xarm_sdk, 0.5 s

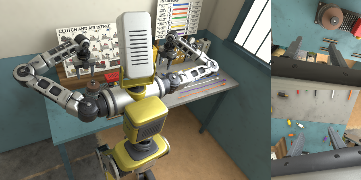R 284 -375 974, 0 0 -100, -97 -26 0, 58. L 341 139 1002, 0 0 -100, -4 -100 0, 65. Base. Camera -481 362 1696, 60 -42 -68, -49 -87 10
right.set_servo_cartesian([284.3, -375.1, 973.8, -179.7, 0.0, -75.0])
right.set_gripper_position(447)
left.set_servo_cartesian([340.5, 139.4, 1002.2, -180.0, -0.2, -2.5])
left.set_gripper_position(504)
base.move(0.0, 0.0, 0.0)

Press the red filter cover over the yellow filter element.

right.set_servo_cartesian([284.3, -375.2, 973.4, -179.8, 0.0, -75.0])
left.set_servo_cartesian([340.6, 141.3, 1002.2, -180.0, -0.2, -3.8])
base.move(0.1, 0.0, 0.0)
